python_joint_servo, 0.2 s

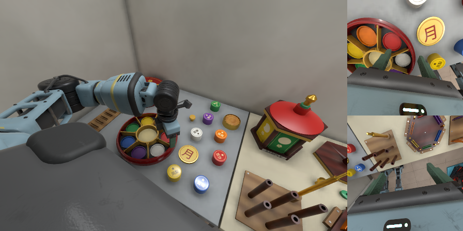R joints 131 64 -85 124 -73 102 -119, 389 -290 282, 1 1 -100, 0 -100 -1, 110. L joints 90 54 -75 119 75 -93 29, 426 245 80, 1 1 -100, -57 -82 -1, 72. Torso joints 430. Base. Head 34 46. Camera 168 45 541, 57 39 -72, 56 -83 0
right.servo_j([2.281, 1.124, -1.486, 2.156, -1.272, 1.778, -2.073])
right.gripper.move(0.110)
left.servo_j([1.572, 0.942, -1.312, 2.082, 1.307, -1.618, 0.499])
left.gripper.move(0.072)
torso.move(0.430)
base.move(0.000, 0.000, 0.000)
head.move(0.597, 0.804)

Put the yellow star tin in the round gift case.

left.servo_j([1.548, 0.884, -1.325, 2.202, 1.282, -1.655, 0.667])
head.move(0.595, 0.803)
